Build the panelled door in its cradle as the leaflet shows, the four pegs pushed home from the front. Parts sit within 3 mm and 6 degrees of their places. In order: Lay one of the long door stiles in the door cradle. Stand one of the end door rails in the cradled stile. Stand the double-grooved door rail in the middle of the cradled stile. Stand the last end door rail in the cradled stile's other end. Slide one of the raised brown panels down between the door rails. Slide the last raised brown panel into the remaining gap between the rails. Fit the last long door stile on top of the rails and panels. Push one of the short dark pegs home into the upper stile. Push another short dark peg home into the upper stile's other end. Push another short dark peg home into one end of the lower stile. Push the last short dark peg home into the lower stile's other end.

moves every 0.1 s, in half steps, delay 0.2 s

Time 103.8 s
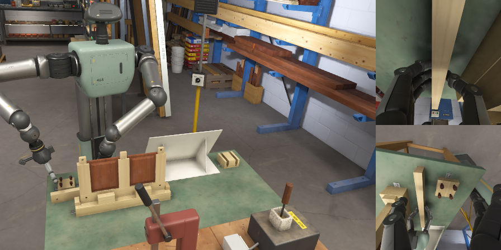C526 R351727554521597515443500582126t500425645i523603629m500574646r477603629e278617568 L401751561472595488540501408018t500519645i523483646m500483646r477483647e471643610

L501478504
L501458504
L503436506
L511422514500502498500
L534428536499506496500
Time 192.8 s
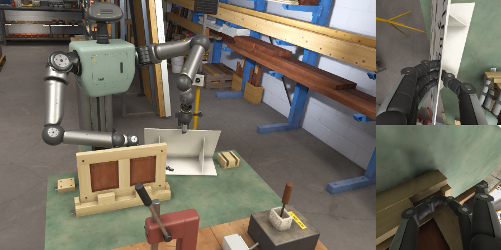C526 R477739570559575472580450534000t500494644i523583643m500505646r477588641e358678559 L507695624497595531507532405000t500509645i523494646m500493646r477493646e522583659

R485490499t500496499i500510493m500499497r500511492 L504500491500492500500
R460484514506500497500t500484501i500513490m500515501r500511492e463494489 L506500487500490500500
R430484530513494495500t500482501m500516501r500511492e431492489 L507496484500486498500
R408484532521490492500i500509493r500508494e402486490 L507494482500484498500
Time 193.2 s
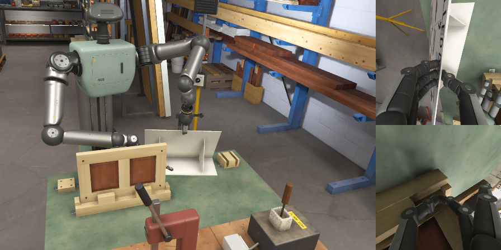C526 R476738570559575471580450533000t500493644i523588641m500506645r477591638e357678558 L508695622496595532510532406000t500509645i523494645m500493646r477493646e522584659

R397486528525490491500t500493501e390476489 L509494482498482500500i500510495m500512494
R393492527519492492500m500503500 L511496484498482500500
R398498532511496492500i500505496 L511498484500484498500
R403500537505500493500 L508500488500488498500
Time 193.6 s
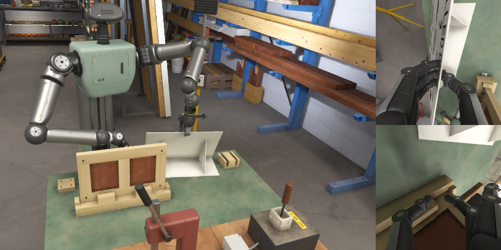C526 R458735576564575485576442530026t500477645i523595635m500521646r477602630e337674556 L511695618492595531521532408000t500509645i523494645m500493646r477492646e522585657

R404502539497502496500 L505498493498492500500
R402502531490506500500i500504496
R402502521484510503500 L500496502500498498500
R410504511481510508500i500503497
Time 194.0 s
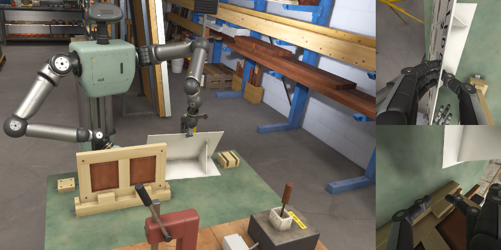C526 R437735583567573489573437528028t500476645i523599632m500522646r477601630e316668559 L513695615489595531529532410000t500509645i523494645m500493646r477492646e522586656

R424506507480508512500
R448508506482506512500 L500500500
R473506507487504509500e505522524 Lt500477487i500509496r500513494
R489504504493502505500i500504496
